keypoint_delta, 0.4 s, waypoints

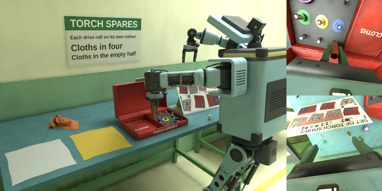R 366 306 1757, -1 100 1, -82 0 -58, 110. L 93 581 1415, -1 100 0, -82 -1 -57, 23. Base. Camera 665, 1 32 95, 100 -4 0

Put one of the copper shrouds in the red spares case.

R500500500 L500508500507499505495499496 B500500500
